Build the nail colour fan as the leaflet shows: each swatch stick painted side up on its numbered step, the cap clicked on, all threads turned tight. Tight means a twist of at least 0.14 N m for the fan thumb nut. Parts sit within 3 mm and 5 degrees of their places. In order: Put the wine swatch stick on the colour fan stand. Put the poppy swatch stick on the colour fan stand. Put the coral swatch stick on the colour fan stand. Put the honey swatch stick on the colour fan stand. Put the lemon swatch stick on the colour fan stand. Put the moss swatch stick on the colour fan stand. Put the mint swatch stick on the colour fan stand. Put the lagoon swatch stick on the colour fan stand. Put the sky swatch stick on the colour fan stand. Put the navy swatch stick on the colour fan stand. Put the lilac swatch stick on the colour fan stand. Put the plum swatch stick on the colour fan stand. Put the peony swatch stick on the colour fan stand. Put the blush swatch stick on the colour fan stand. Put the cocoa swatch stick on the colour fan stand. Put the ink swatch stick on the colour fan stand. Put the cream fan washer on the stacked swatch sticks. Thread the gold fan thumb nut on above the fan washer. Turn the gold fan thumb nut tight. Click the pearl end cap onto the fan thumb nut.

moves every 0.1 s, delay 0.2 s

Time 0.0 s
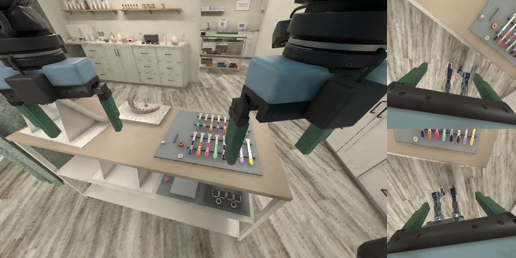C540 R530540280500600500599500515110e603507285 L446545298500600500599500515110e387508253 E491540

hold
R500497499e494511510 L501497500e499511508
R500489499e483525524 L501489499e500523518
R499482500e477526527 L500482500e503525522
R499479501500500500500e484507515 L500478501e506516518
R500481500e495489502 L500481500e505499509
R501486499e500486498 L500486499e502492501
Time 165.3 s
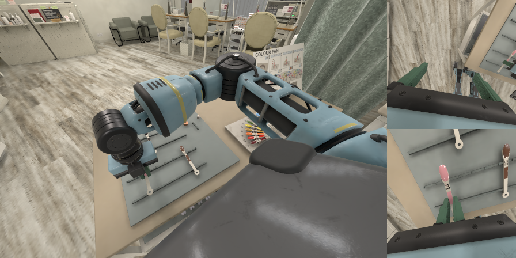C547 R465601295500600501592500540009e534537333 L400549241500600500580500560110e379522173 E463547

R548492521501510499500e552493509
R549495521501510499500e553493505
R549497521501509499500
R549497522501509500500
R549497522501510500500
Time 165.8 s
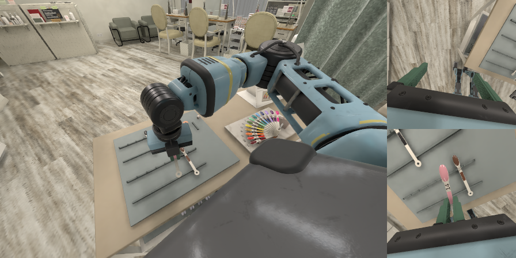C547 R491595306501600503597499523009e563534337 L400549241500600500580500560110e379522173 E463547

R549497522502510499500
R549496522502510499500
R549496522501509499500
R548497521501509499500
R548497521501510499500
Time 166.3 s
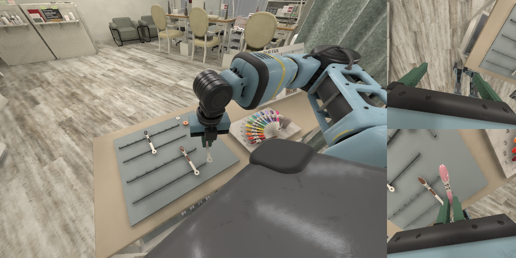C547 R515593317501600505600499506009e589537332 L400549241500600500580500560110e379522173 E463547

R548496521501510500500
R549497521501509500500
R549497521501509500500
R549497522501510499500
R549498522501510499500
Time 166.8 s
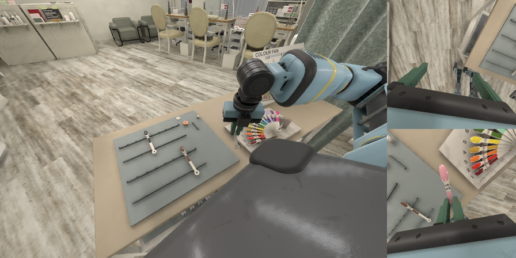C547 R544591330502600507599499487009e621542311 L400549241500600500580500560110e379522173 E463547

R548499521502509499500e524510467 Le500500501
R548500521502509499500e519511470
R547500521501510500500e516508473
R549501522501510500500e513506475
R549501522501509500500e510505479
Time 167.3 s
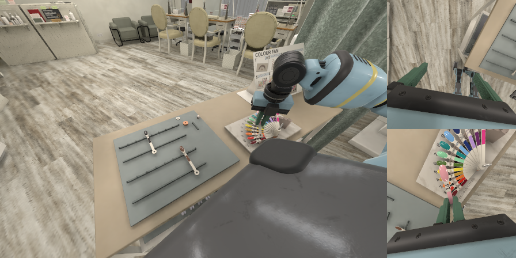C547 R571591342504600509595499469009e633547294 L400549241500600500580500561110e379522173 E463547

R548501522502509499500e508505482
R548502521502510499500e505504487
R546502521501510499500e504504490
R541502519501508500500
R531501514501505500500
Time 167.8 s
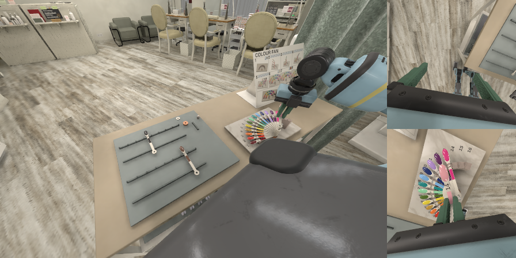C547 R598592353506599509588499452009e637550285 L400550242500600500580500560110e379522173 E463547

R520501509
R508500504
R502500501
hold
hold
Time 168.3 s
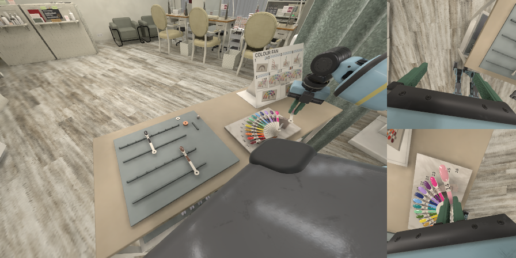C547 R610592359506599510585500447009e638550284 L400550242500600500580500561110e379522173 E463547

R496501500
R492502500
R488503501
R485505501
R489506500
R495507500
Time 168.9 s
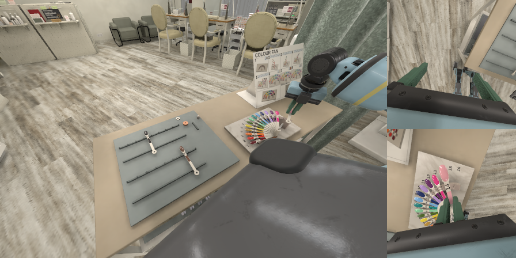C547 R607593359507599510585500447009e637549285 L400550242500600500580500561110e379522173 E463547

R499509500
R500511499
R500516499
R500519500e500503499
R500517500498500501500e499503502
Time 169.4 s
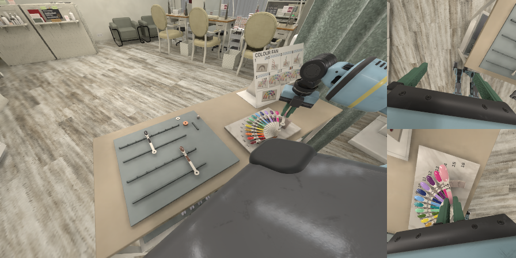C547 R604598359506599510585500447009e637549286 L400550242500600500580500560110e379522173 E463547

R500513500496500503500e498502504
R501508500494500504500
R500505500494500504500
R500503500496500502500
R500501500497500501500
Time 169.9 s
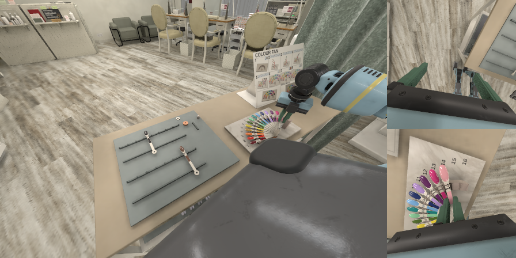C547 R604605359503600505585500447009e636549287 L400550242500600500580500560110e379522173 E463547

hold
hold
R500500500500500500515
hold
hold
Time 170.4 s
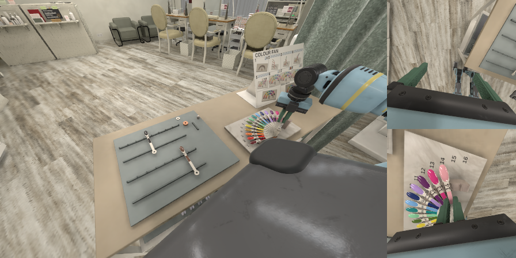C547 R604606359500600500585500447009e636549289 L400550242500600500580500560110e379522173 E463547

hold
R500499500
R500493500
R499485500
R493474498500499500500
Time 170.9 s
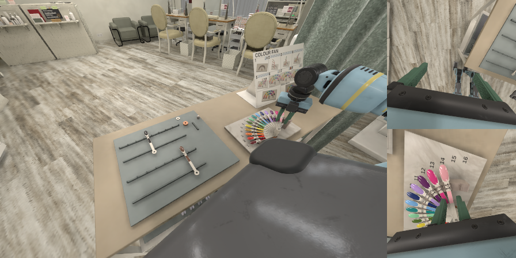C547 R604606359500600500585499447024e636549289 L400550242500600500580500561110e379522173 E463547

R484468494500497500500
R470477487500493500500
R457490482500488500500e497501506
R452499480500486500500e495502510
R450502479500486500500
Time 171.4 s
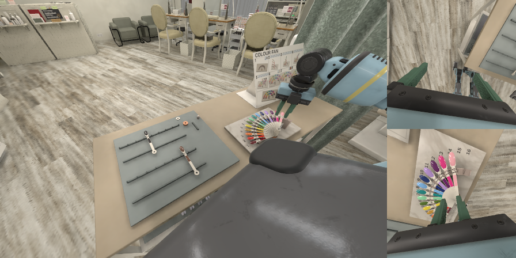C547 R595594355500600500588500453024e635548290 L400550242500600500580500560110e379522173 E463547

R450504478499486500500
R451504479499486501500
R451504479500486501500
R451503479500486501500
R451503479500486500500
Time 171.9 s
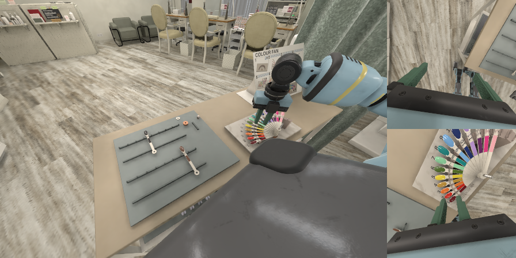C547 R565595342500600500598500481024e629545301 L400549241500600500580500561110e379522173 E463547

R451504480500486500500
R450504479499486500500
R451504479499486501500e464491534
R451503479500486501500e460490532
R451503480500486501500e455490531
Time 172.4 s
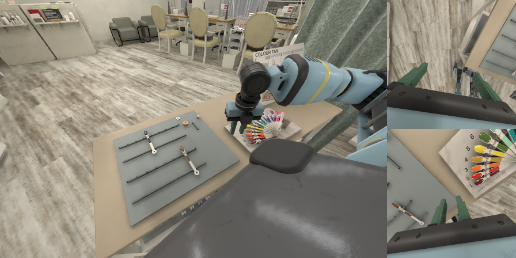C547 R538597331501600500600499507024e613541319 L400550242500600500580500561110e379522173 E463547

R451504479500486500500e450493528
R450505480500486500500e448493526
R451509480500486501500e447496521
R453514480500486501500e447500517
R460521483500487500500 Le500500500
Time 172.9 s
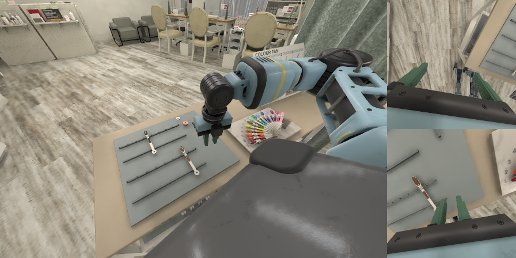C547 R511600319501600500594499534024e585537334 L400549241500600500580500561110e379522173 E463547

R468526486499489500500
R481524492499493501500
R493520497
R499510500
hold
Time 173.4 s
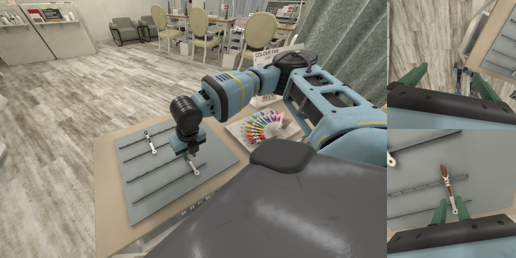C547 R496611313501600500587500548024e567541337 L400550242500600500580500560110e379522173 E463547

hold
hold
R500505501
R499511502
R499512501
R499510501
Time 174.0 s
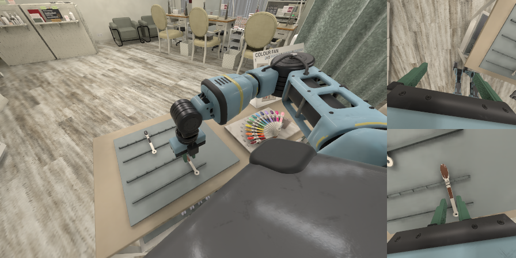C547 R496614314500600500588500548024e567543338 L400550242500600500580500560110e379522173 E463547

R500507500
R500504500
hold
hold
R500500500500500500476
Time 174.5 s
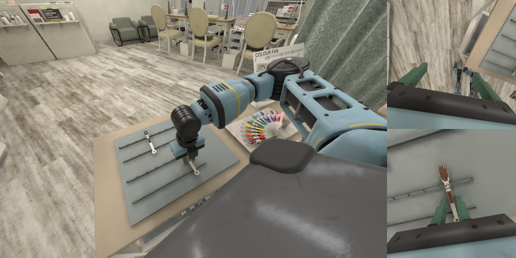C547 R496618314500600500588500548024e566545338 L400550241500600500580500561110e379522173 E463547

hold
hold
hold
hold
hold
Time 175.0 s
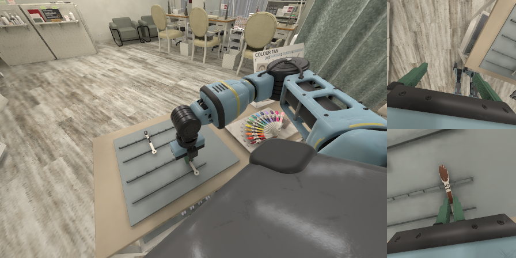C547 R496618314500600500588500548009e566545338 L400550241500600500580500561110e379522173 E463547

R500493500
R501483500
R506470502501504500500
R513461506501509500500
R526461510501513500500
R538468514502515499500e544485491
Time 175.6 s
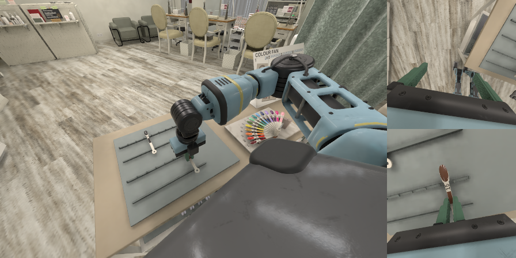C547 R498608314500600500590500545009e571540337 L400550241500600500580500560110e379522173 E463547

R546477517502516499500e551491486
R549484517501516499500e554498480
R550490518501515499500
R551494518502515499500
R551495519502516499500
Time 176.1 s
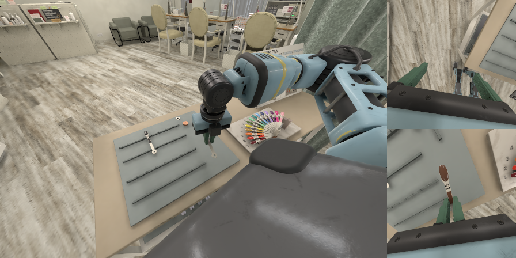C547 R520594323501600503598499518009e599537328 L400550242500600500580500560110e379522173 E463547

R551495519502516499500
R552495519502515499500
R552495519502515499500
R552496519501515499500
R552497519502516500500
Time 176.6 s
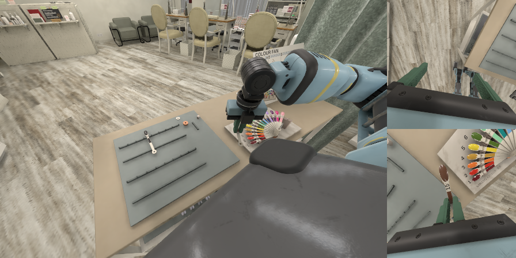C547 R545592332502600506600498491009e619542313 L400549241500600500580500560110e379522173 E463547

R551499518502516500500e522512466
R551499518502515499500e518512469
R551500519502515499500e514510473
R551501519502515499500e511509476
R551502518501515499500
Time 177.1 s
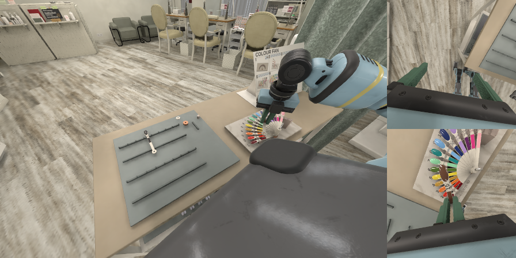C547 R574590342505600507593499463009e633547294 L400549241500600500580500561110e379522173 E463547

R551502519502516499500
R549502518502515499500
R545502517502513500500e503503491
R533501512501509500500e501504496
R520501508501504499500
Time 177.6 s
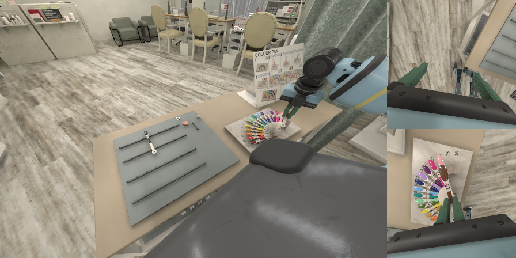C547 R605591353508599508577499436009e638551282 L400550242500600500580500560110e379522173 E463547

R509500504
R503500501
hold
hold
R496501501
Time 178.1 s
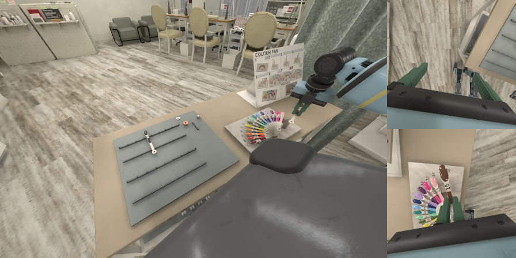C547 R613592356509599509573500431009e639551282 L400549241500600500580500561110e379522173 E463547

R492502502
R487503503
R485504504
R490505503
R496507501
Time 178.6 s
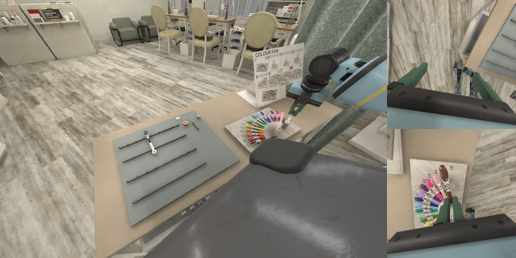C547 R608593357509599509573500432009e638550285 L400549241500600500580500560110e379522173 E463547

R499509500
R499510500
R500514500
R500517499
R500516499e500503499
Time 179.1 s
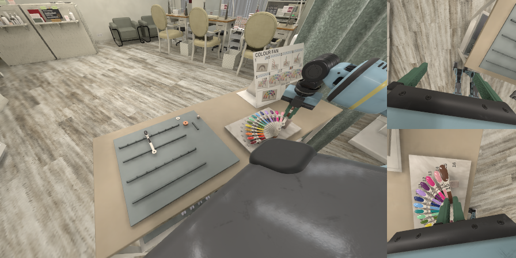C547 R606597357509599509573500432009e637550285 L400549241500600500580500560110e379522173 E463547

R500511500499500501500e500505499
R500506501497500503500
R500504501496500505500
R500504500495500505500
R500504500495500505500
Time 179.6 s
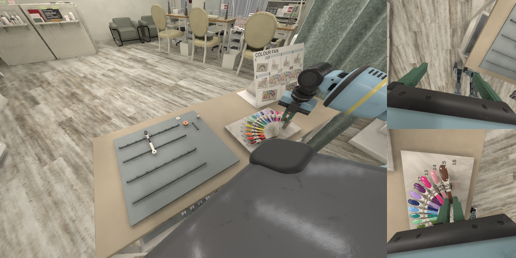C547 R606604357505600505573500432009e637551285 L400549241500600500580500560110e379522173 E463547

hold
R500500500499500501500
hold
R500500500
R500500500500500500515
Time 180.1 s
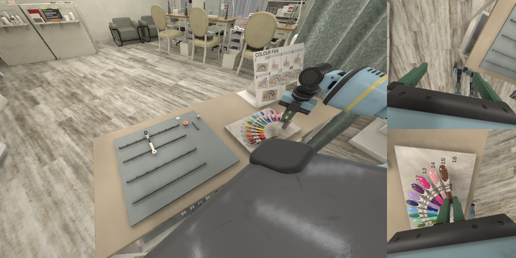C547 R607605357500600500573500432009e637551286 L400549241500600500580500560110e379522173 E463547

hold
R500500500
hold
R500499500
R500493500
R499485500
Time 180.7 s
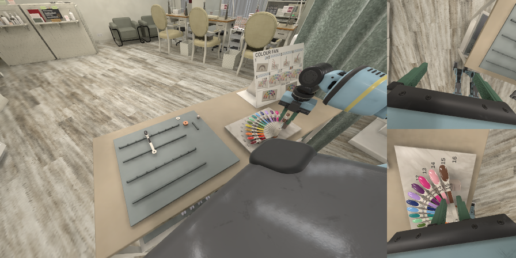C547 R607605357500600500573500432024e637551286 L400549241500600500580500561110e379522173 E463547

R490475499500499500500
R479470497499497500500
R464478496500493499500
R452491494500489500500e491498518
R447500493500487500500
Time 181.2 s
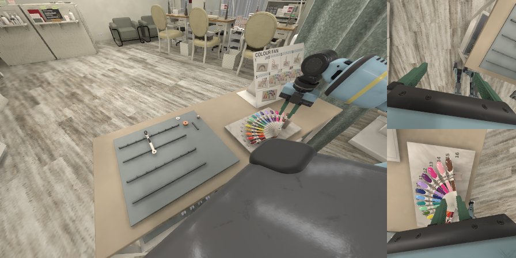C547 R600594356500600500575500434024e636549288 L400549241500600500580500561110e379522173 E463547

R446502493500487500500
R446503493499488500500
R446503493499488501500
R447503493500487500500
R447503493500487500500
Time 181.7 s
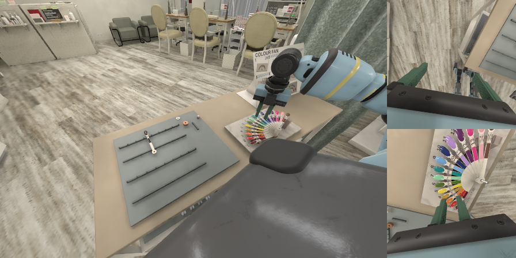C547 R568594352501600500589499455024e627545304 L400549241500600500580500561110e379522173 E463547

R447503493500488501500
R447502494500488501500
R447502493500487500500e463488530 Le500500500
R446503493500487500500e460486528
R446502494500488501500
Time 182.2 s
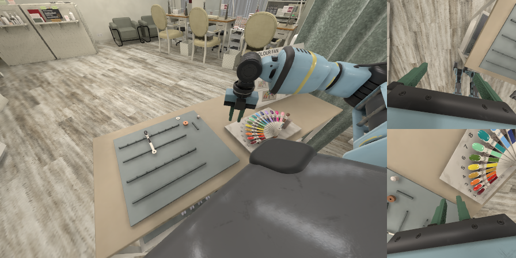C547 R539595349501600500598499478024e610540321 L400549241500600500580500560110e379522173 E463547

R446503493500488501500
R446503493500487501500
R446503493500487500500
R446503493500487500500e449494515
R446503493500488501500e450495510
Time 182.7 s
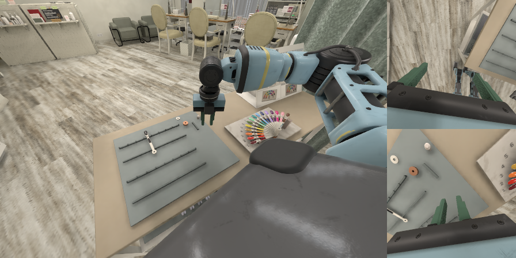C547 R509597345501600500600499502024e584536334 L400550241500600500580500560110e379522173 E463547

R447502494500488501500e449498507
R447503493500487500500e446501504
R446503493500487500500e447501500 Le501497500
R446504493500488501500e446501496
R447507493501488501500e449505493 Le500499500
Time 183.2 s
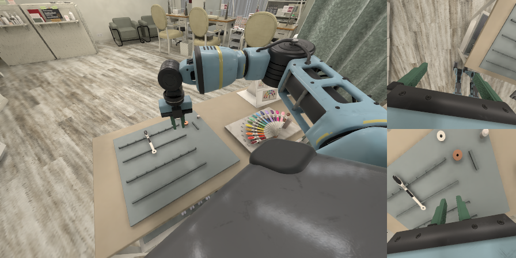C547 R479598341501600499597499526024e555534337 L400549241500600500580500561110e379522173 E463547

R448513493501487501500e449509490
R455522494500488500500
R463524496500490501500
R480525498500494501500
R492519500
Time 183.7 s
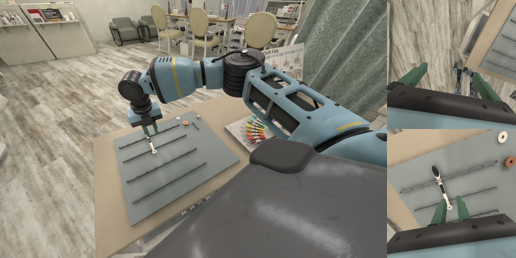C547 R455606338501600500589500545024e533538333 L400549242500600500580500561110e379522173 E463547

R498510501
R500503500
hold
hold
R500506501
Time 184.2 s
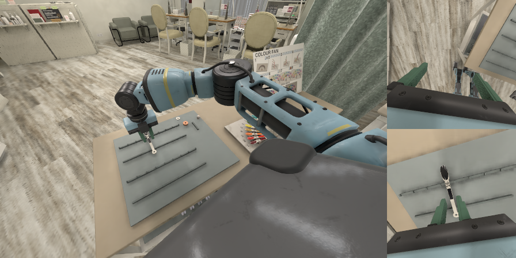C547 R451612337500600500588500548024e527544331 L400550242500600500580500560110e379522173 E463547

R500511500
R500513500
R500511500
R500507500
R500503500
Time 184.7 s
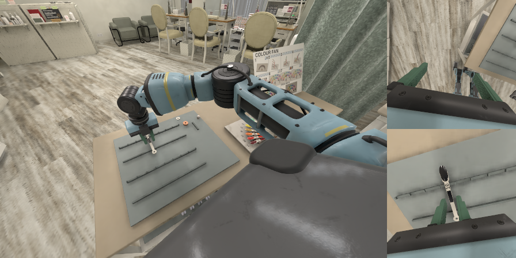C547 R451617338500600500588500548024e526547331 L400550241500600500580500560110e379522173 E463547

R500501500
R500501500500499500476
hold
hold
hold
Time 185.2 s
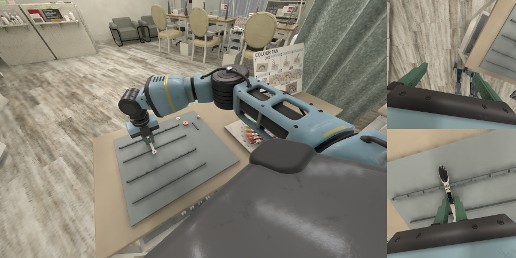C547 R451618338500600500587500548009e526547331 L400550242500600500580500561110e379522173 E463547

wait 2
R500492500
R501483500500501500500
R507470501501505500500e508480504
R516461502501508499500e517473506
R529461503501511499500
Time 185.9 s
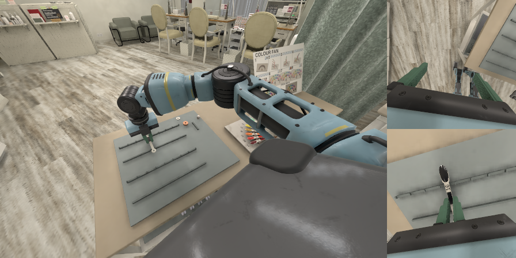C547 R452613338500600500588500547009e528543331 L400550241500600500580500561110e379522173 E463547

R542469504501513500500
R550480505501514500500
R554487506501514499500
R556493505500514499500e553493505
R556495505501514499500
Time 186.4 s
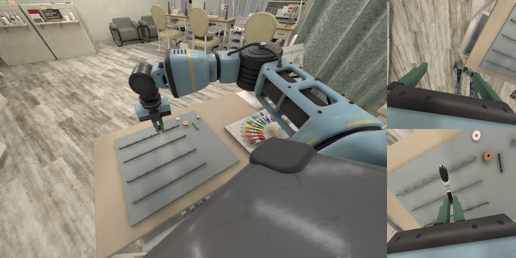C547 R472597340500600503597499526009e551534337 L400550242500600500580500560110e379522173 E463547

R556497506501514499500
R556497506501514499500
R556497505501514499500
R556496505501514499500
R556496505501514499500e552502482
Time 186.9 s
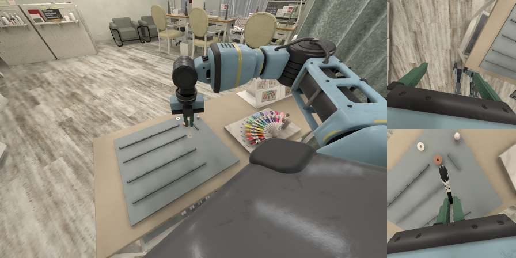C547 R499595342502600504600498503009e575534336 L400550242500600500580500560110e379522173 E463547

R555497505501514499500
R555497505501514499500
R555496506501514499500
R555496506501514499500
R556497505501514500500
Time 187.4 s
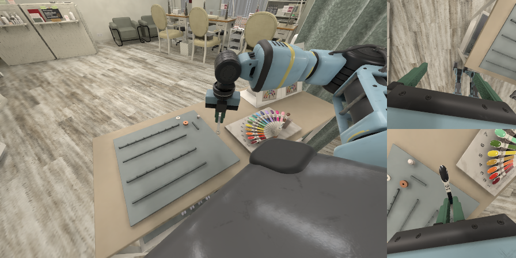C547 R530592345504600506597498476009e603536326 L400549241500600500580500561110e379522173 E463547

R556498505501514500500
R555498505501514499500
R556499505501514499500
R555499505502514499500
R556500506502514499500e521514466
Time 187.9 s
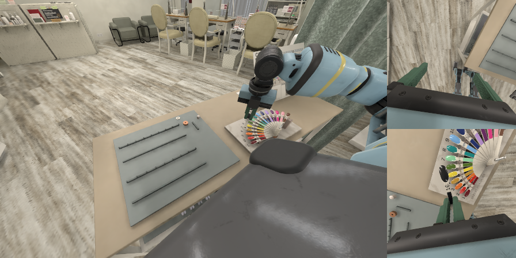C547 R563590348506600506586498449009e627545304 L400549241500600500580500560110e379522173 E463547

R555501506501514499500e517514469
R554502505501513499500e513513472
R555503505501513499500e512505473
R553503505501513499500e511499475
R548502504501512499500e508499480
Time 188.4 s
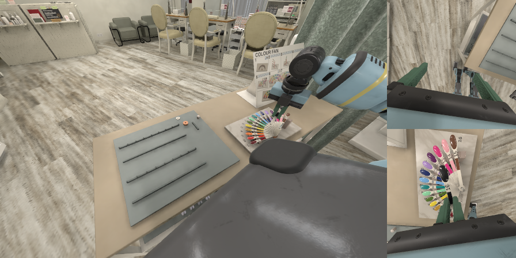C547 R594591351508599507570499429009e637552286 L400549242500600500580500560110e379522173 E463547

R536501503501508500500e505503485
R523500503501504500500
R511500502
hold
hold
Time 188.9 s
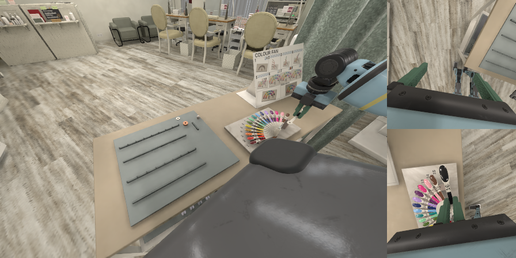C547 R614592353510599507558500419009e639552280 L400550242500600500580500560110e379522173 E463547

hold
hold
R497501501
R493502503
R489503505
R487504506
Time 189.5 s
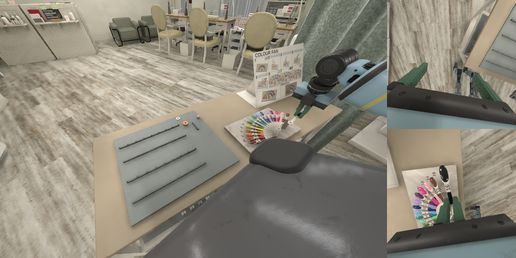C547 R613593353510599507558500419009e639552281 L400550242500600500580500561110e379522173 E463547

R490506505
R495507502
R499508500
R500510500
R500513500
